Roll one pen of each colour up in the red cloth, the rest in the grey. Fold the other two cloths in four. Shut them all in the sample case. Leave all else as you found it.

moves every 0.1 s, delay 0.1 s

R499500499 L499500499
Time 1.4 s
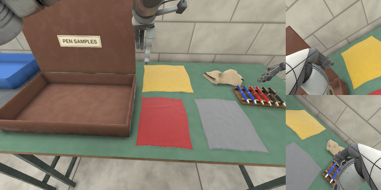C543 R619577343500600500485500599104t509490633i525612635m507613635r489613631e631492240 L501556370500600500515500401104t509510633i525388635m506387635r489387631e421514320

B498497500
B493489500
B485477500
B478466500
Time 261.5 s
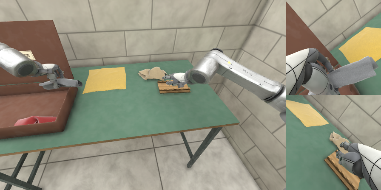C543 R540616381499600505460495591040t530604601i529655605m505666610r480656605e627579314 L387605382498599513513513402004t517466621i522439623m507452568r488454560e356543273

L464507504t501486496
L464510504502499501500t501486496
L465513505502498501500t501486496
L467517505502498500500t501486496
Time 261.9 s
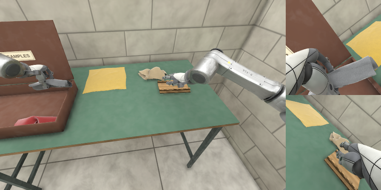C543 R540616381500600505460495591040t530604601i529655605m505666610r480656605e627579314 L371608384498599515515515402004t517466621i522439623m507452568r488454560e354545270

L474524505502499500500t501486496
L481530504t501486495
L490530502t501486495
L497527501t501486495
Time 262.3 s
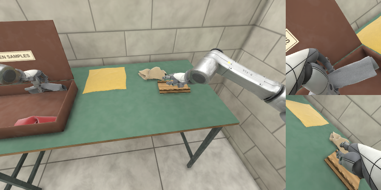C543 R540616381500600505460495591040t530604601i529655605m505666610r480656605e627579314 L360618386497599516517517403004t517466621i522439623m507452568r488454560e354551270

L500521501t501486496
L501515500t501486496
L500507500t501486496
Lt501486496
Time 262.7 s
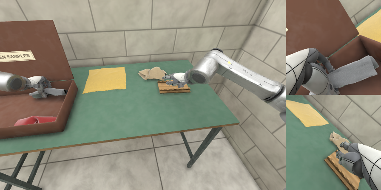C543 R540616381500600505460495591040t530604601i529655605m505666610r480656605e627579314 L359627387497599517517517403004t517466621i522439623m507452568r488454560e355556272

Lt501486496
L501500499t501486495
Lt501486495
Lt501486495
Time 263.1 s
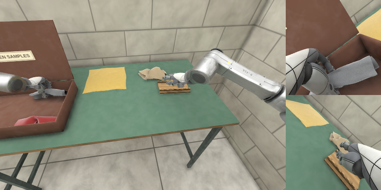C543 R540616381500600505460495591040t530604601i529655605m505666610r480656605e627579314 L358628387497599517517517403004t517466621i522439623m507452568r488454560e355557272

L501499499t501486496
L502499499t501486496
Lt501486496
Lt501486496
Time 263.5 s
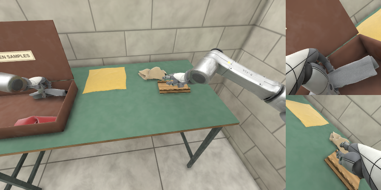C543 R540616381500600505460495591040t530604601i529655605m505666610r480656605e627579314 L359628387497599517517517403004t517466621i522439623m507452568r488454560e355557272

Lt501486496
Lt501486495
Lt501486495
L501502498t501486495
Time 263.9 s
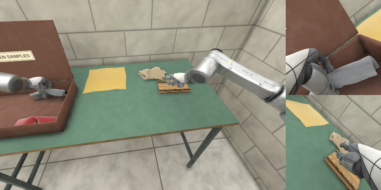C543 R540616381500600505460495591040t530604601i529655605m505666610r480656605e627579314 L359628387497599517517517403004t517466622i522439623m507452568r488454560e355557272

L501507496t501486496
L500510496t501486496
L500510498t501486496
L500508499t501486496
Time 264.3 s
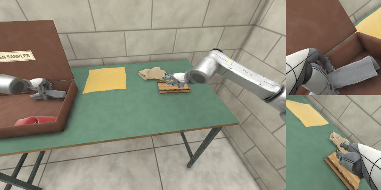C543 R540616381500600505460495591040t530604601i529655605m505666610r480656605e627579314 L359630386497599517517517403004t517466621i522439623m507452568r488454560e355558272

L501507499t501486496
L501505499t501486495
L501503499t501486495
Lt501486495
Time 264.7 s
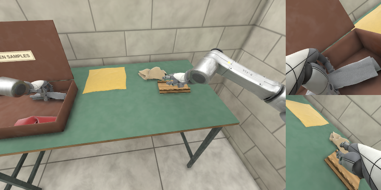C543 R540616381500600505460495591040t530604601i529655605m505666610r480656605e627579314 L359633386497599517517517403004t517466621i522439623m507452568r488454560e355559272

Lt501486496
L500500499t501486496
Lt501486496
Lt501486496
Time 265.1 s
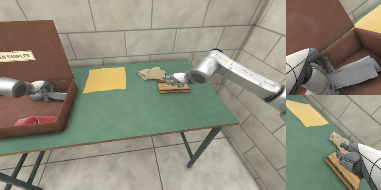C543 R540616381500600505460495591040t530604601i529655605m505666610r480656605e627579314 L359633386497599517517517403004t517466621i522439623m507452568r488454560e355559272

Lt501486496
Lt501488497i500512494m500500501r501500501
Lt499500502i498498501m500501505r501501505
Lt497515506i496479506m500502508r501503507
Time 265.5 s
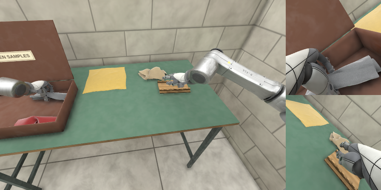C543 R540616381500600505460495591040t530604601i529655605m505666610r480656605e627579314 L359633386497599517517517403004t517466622i522439623m507452568r489454560e355559272

Lt497518506i495473506m500500507r500501506
Lt496521504i495476503m500500507r500501506
Lt498511501i497490500m500500505r500500505
Li499497500r500501503
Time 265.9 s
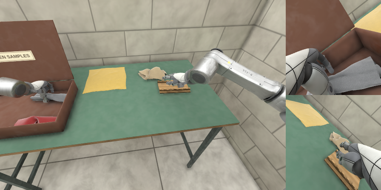C543 R540616381500600505460495591040t530604601i529655605m505666610r480656605e627579314 L359633386497599517517517403034t514483628i517414630m507453577r489456568e355559272

hold
hold
Lt500499500
hold
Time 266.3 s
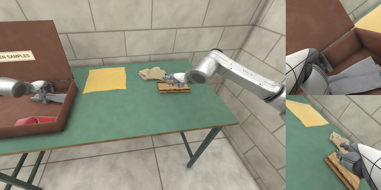C543 R540616381500600505460495591040t530604601i529655605m505666610r480656605e627579314 L359633386497599517517517403039t513488628i516411630m507453580r489457571e355559272

hold
hold
hold
L501499499
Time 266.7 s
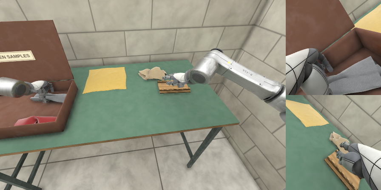C543 R540616381500600505460495591040t530604601i529655605m505666610r480656605e627579314 L359633386497599517517517403038t513487628i516411630m507453580r489457571e355559272

hold
L500499499
L500499499
L500498499
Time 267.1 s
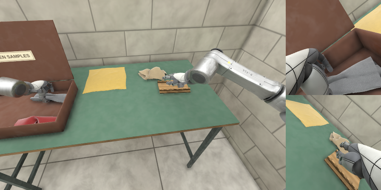C543 R540616381500600505460495591040t530604601i529655605m505666610r480656605e627579314 L359633386497599517517517403038t513487628i516411630m507453580r489457571e355559272

hold
hold
L501499499
hold
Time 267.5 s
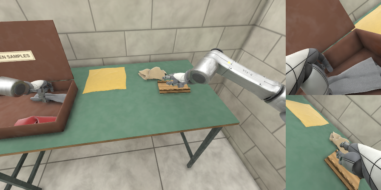C543 R540616381500600505460495591040t530604601i529655605m505666610r480656605e627579314 L359633386497599517517517403038t513487628i516411630m507453580r489457571e355559272

hold
hold
L500499497
L501498495
L501496493
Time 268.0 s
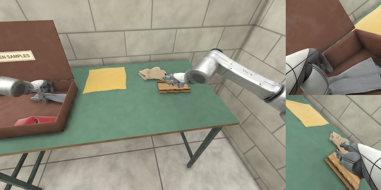C543 R540616381500600505460495591040t530604601i529655605m505666610r480656605e627579314 L359632386497599517517517403038t513487628i516411630m507453580r489457571e355558272

L502494492
L501491493
L502488494
L503480494
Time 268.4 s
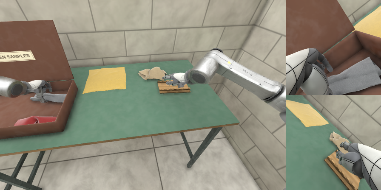C543 R540616381500600505460495591040t530604601i529655605m505666610r480656605e627579314 L359630383497599517517517403038t513487628i516411630m507453580r489457571e354556269

L504473493
L507470491499500500500e498479494
L510471490498500500500e498480493
L514473489496500499500
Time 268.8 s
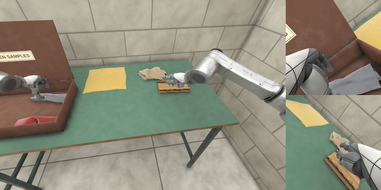C543 R540616381500600505460495592040t530604601i529655605m505666610r480656605e627579315 L361619381497599517517517403038t513487628i516411630m507453580r489457571e353549266

L516476488494500499500
L516477487494500499500
L515478488494500499500
L510486492
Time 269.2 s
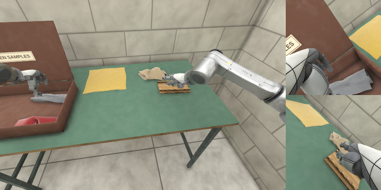C543 R540617381500600505460495591040t530604601i529655605m505666610r480656605e627580314 L367609376498599510517510402038t513487628i516411630m507453580r489457571e352544264

L504495497
hold
hold
hold
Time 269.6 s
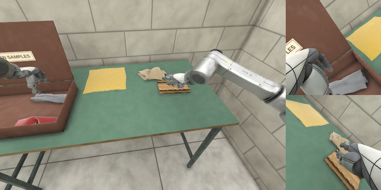C543 R540617381500600505460495591040t530604601i529655605m505666610r480656605e627579314 L370606374499600507517507402038t513487628i516411630m507453580r489457571e352542263

Lt499503501i501497502m500500504
Lt498508504i503489505m499498521
Lt497517505i505485506m498477544
Lt497519503i507483503m500442548
Li506492501m501440531
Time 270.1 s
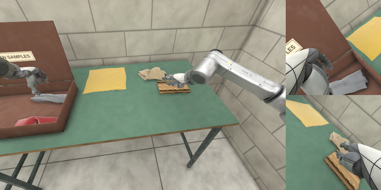C543 R540617381500600505460495591040t530604601i529655605m505666610r480656605e627579314 L370606374499600507517507402055t511496632i519399635m506450605r489457571e352542263

Li505494499m502459509
Lt500502500m501484500
Lt500501500
hold
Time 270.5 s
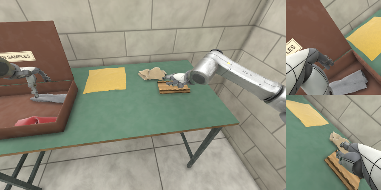C543 R540617381500600505460495591040t530604601i529655605m505666610r480656605e627579314 L370606374499600507517507402104t509509633i526388635m507390636r489457571e352542263

Rt498491510i499495506m500497502r501499502
Rt491460529i499484516m501486512r502474520
Rt484424535i497468525m501472520r505419520
Rt482403522i498467522m502462519r507394481
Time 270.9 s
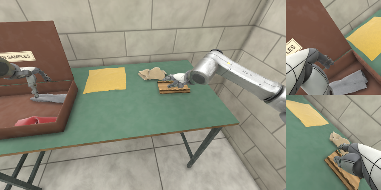C543 R540617381500600505460495591052t525582621i528645616m505656618r482640619e627579314 L370606374499600507517507402104t509510633i526387635m507388636r489457571e352542263

Rt488427506i498478512m501462512r507421449
Ri499487506m501476505r503469450
Rt498482496
Rr500500492
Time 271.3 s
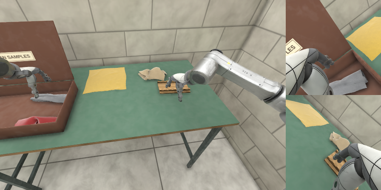C543 R540617381500600505460495592101t510497635i526613635m507614635r489543576e627579314 L370606374499600507517507402104t509510633i526387635m507388636r489457571e352542263

R499500500t500498499i500498500m500497500 L502500499t501496501i500502501m500501500
R494500502t501505500i500495500m500494500e493505506 L508500500t501493501i500505501m500505500
R487500505500501501500t501509500i500492500m500491500e487508511 L516500501t502490501i500508501m500508500
R480499509t502510500i500491500m500490500 L523499503499499500500t502490500i500508500m500510500
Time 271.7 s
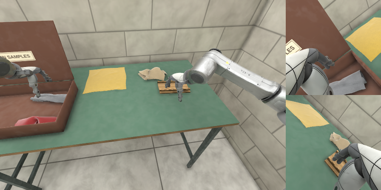C543 R538617382499600505460495592097t510495634i525608635m507609635r489543572e626580315 L372605374499600507517507402096t510504634i526393637m507391636r489457571e352541264

R475499511500502500500t502510500i500490500m500490500 L529499503t502491500m500510500
R473499512t502510500i500490500m500490500 L531498504499499500500t501491500i500502498m500511500
R473499512500501500500t502511500i500489500m500489500 L531499503499499500500t502491500i500503499m500511500
R473499511500501501500t502511500i500489500m500489500 L530499503498499500500t502490500i500507499m500511500e509498519
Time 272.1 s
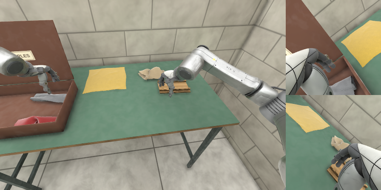C543 R527616386499600504462496592071t512508634i525595635m507596635r489543572e616582323 L384604376499600505519506402074t512492634i526400636m507404636r489457571e354541269

R473498511500502500500t502511500i500489500m500489500 L531499504t502491500i500509500m500511500e510498520
R473498512500502500500t502510500i500489500m500489500 L530500505t502491500i500510500m500511500e510499519
R473499512t501509500i500489500m500489500 L530501506499499500500t501491500i500510500m500511500
R474499512500501501500t501504500i500494500m500497500 L530502508t501491500i500511500m500506500
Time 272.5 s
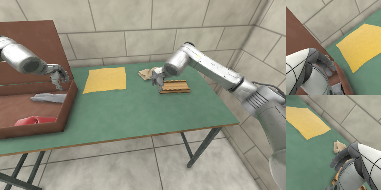C543 R515615391499600503464497593044t514521634i525581635m507581635r489543572e605582330 L396604379499600504520504402049t513481634i526411636m507419636r489457571e358541277

R474499512500502501500t500505500m500497499r500500499 L529504510t501497500i500511500m500506500
R474501512t500498500m500499500e470503513 L529506511t500498500i500505500
R473501512501501500500t500501500i500497500m500495500 L528506511501499500500t500497500i500505500
R474504513501501500500i501500500m500500501 L527507512t500498499m500502499
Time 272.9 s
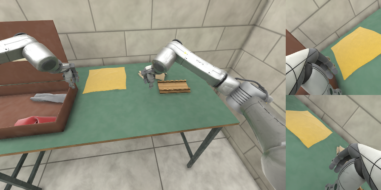C543 R504615396499600503466497594036t514524634i525577635m507577635r489543571e593583336 L408606384499600503521503402035t514475634i526422636m507426636r489457571e363542286

R475505514t501513498i500495499m500496498r500500499 L526508513t500493498i500506499m500504498r500500498
R476508514500501500500t500500501i500499500m500499500r500500501 L523512515500500500500t500501500i500501500m500500499r500500501
R476508515t500500501r500500501 L520514517500499500500t500497500i500502499m500501500r500499500
R476509515500501500500t500503500i500498500m500497500r500501500 L517517518t500494499i499503499m500502500r500499498
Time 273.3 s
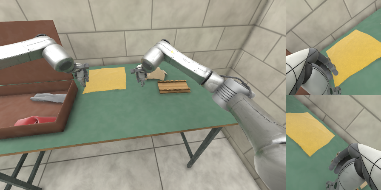C543 R493618402499600502467498595028t515529634i526573635m507574635r489543571e581582340 L418610391499600503522503402028t515472633i526426635m507428634r489457571e370545295

R476509514t500499500i500500501m500499500r500501500 L515518519t500501501i500500501m500498501r500500501
R477509514501501500500t500499500r500500501 L513519519500500500500i500499501r500501501
R477508514i500501500r500499501e471502503 L513518519m500497501
R479508513501501501500 L512517517500499500500
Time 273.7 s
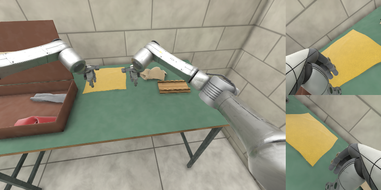C543 R483621409500600502469498595029t515528634i526574636m507573635r489544572e569582342 L424618399499600502523502403029t515472634i525427636m507426635r489457571e377550304

R483507511 L510515514
R488505508501501500500 L508511510
R491503504 L505507507
R495501502 L503503503
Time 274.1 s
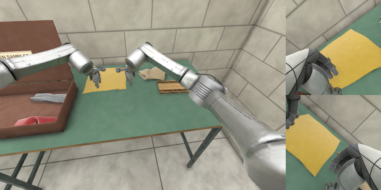C543 R476624413500600502470498595029t515528634i526573635m507573635r489543572e559582342 L428623405499600502523502403030t515472635i525427636m507426635r489457571e384555309

hold
R501500499 L501500499
L500500499
hold
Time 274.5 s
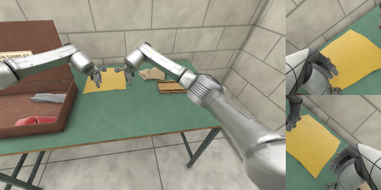C543 R475624413499600503470497595029t515528634i526573635m507573635r489543572e558581343 L428624406499600502523502403030t515472635i525427636m507426635r489457571e385555310

hold
R501500500
R502500500
hold
hold
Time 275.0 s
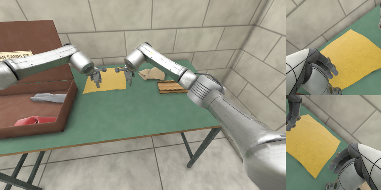C543 R475624414499600503470497595029t515528634i526573635m507573635r489543572e558581343 L428624406499600502523502403030t515472635i525427636m507426635r489457571e385555310

hold
B503501500
B511505501
B521511502
B531516503
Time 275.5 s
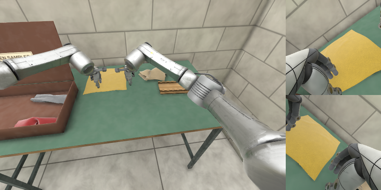C543 R475624414499600503470497595029t515528634i526573635m507573635r489543572e558582343 L428623406499600503523503403030t515472635i525427636m507426635r489457571e385555310

B538518504
B541519504
B539519503
B534517503
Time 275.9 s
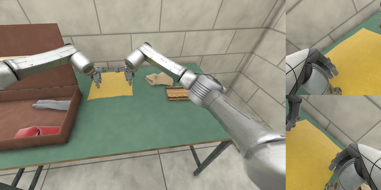C543 R475624414499600503470497595029t515528634i526573635m507573635r489543572e559581340 L428624406499600502523502403030t515472635i525427636m507426635r489457571e387555308

B525512503
B514507502
hold
R502498497
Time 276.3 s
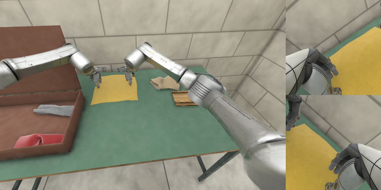C543 R475624413500600502470497595029t515528634i526573635m507573635r489543572e559581342 L428624405499600502523502403030t515472635i525427636m507426635r489457571e385555309

hold
hold
hold
hold
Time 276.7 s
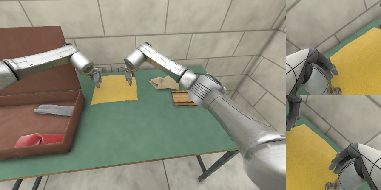C543 R475624413499600503470497595029t515528634i526573635m507573635r489543572e558581342 L428624406499600502523502403030t515472635i525427636m507426635r489457571e385555310

hold
R502502493 L501502493
R503504487 L502504487
R504506481 L503506481
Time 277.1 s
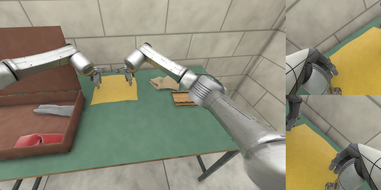C543 R475625412499600503470497595029t515528634i526573635m507573635r489543572e559582342 L428625404499600502523502403030t515472635i525427636m507426635r489457571e384555310

R504507477 L504507478
R505508476 L503508476
R504508477 L503508476
R504511478e508512495 L503510477
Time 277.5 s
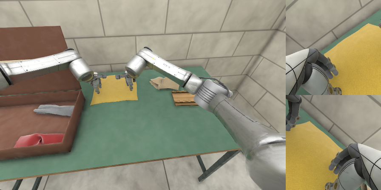C543 R477627403499600503470497595029t515528634i526573635m507573635r489543572e565585341 L430627395499600503523503403030t515472635i525427636m507426635r489457571e380555306

R504513480e508513494 L504513479
R503515484e506512494 L503515484
R502514489 L502515489500500500500
R500513493 L501513493
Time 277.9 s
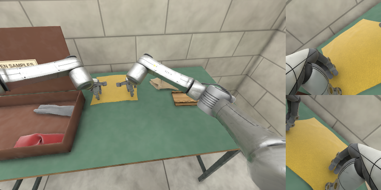C543 R479633396499600503470497595029t515528634i526573635m507573635r489543572e569590339 L431633388499600503523503403030t515472635i525427636m507426635r489457571e377557304

R500510496 L500510496
R501506495 L501505495
R502502492 L502502492
R502501487 L502502487
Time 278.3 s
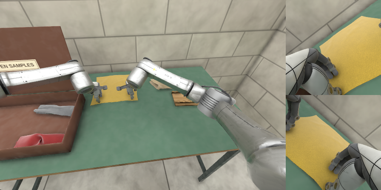C543 R479636394499600503470497595028t515529634i526573635m507573635r489543572e569592338 L432636386499600503523503403029t515472634i525427636m507426635r489457571e377559303

R502501483 L502501483t500501500
R503501481 L503501480t500502500
R504501479t500498500 L503501479
R504501478e507507496 L503501478
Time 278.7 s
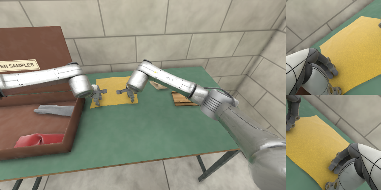C543 R480636387499600503470497595028t515529634i526573635m507573635r489543572e572593337 L433636379499600503523503403028t515471634i525427636m507426635r489457571e375558301

R503501478e506508495 L503501478t500502500
R503501480t500497501 L503501479
R502501482 L503501482t500503500
R502501485 L503501486
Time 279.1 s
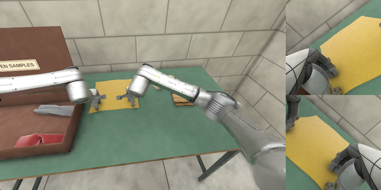C543 R481636378499600503470497595029t515528634i526573635m507573635r489543572e575596336 L434636370499600503523503403029t515472634i525427636m507426635r489457571e372558298

R502501490 L502501490
R501501495 L501501494
Lt500501501
hold
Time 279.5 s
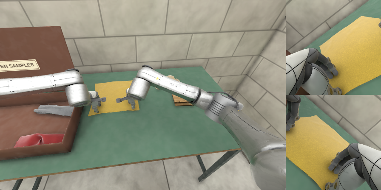C543 R482636375499600503470497595029t515528634i526573635m507573635r489543572e577596335 L435636367499600503523503403030t515473634i525427636m507426635r489457571e371558297

hold
R500494501 L500494501
R500488504 L499488504
R498486513t500500501 L498486513
R497489522t500501499 L497489522t500499500
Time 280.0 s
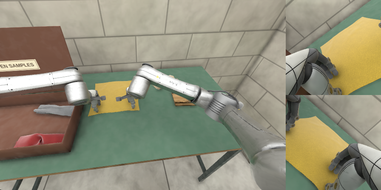C543 R482634376499600503470497595031t515526635i526573635m507573635r489543572e576595336 L435634368499600502523502403031t515473635i525427636m507426635r489457571e371556297

R496493528t500502499e490494505 L497493528
R497496529 L496496529
R497498528 L497499528
R497501528 L497501527
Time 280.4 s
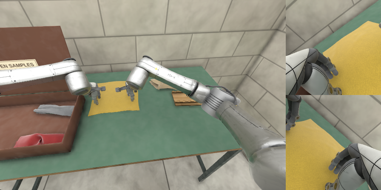C543 R480630386500600502470498595029t515528634i526573635m507573635r489543572e572591338 L433630379499600502523502403030t515473635i525427636m507426635r489457571e374555300

R497503525 L497503525
R497503521 L497503521
R498502515 L498502516
R499501510 L499501511
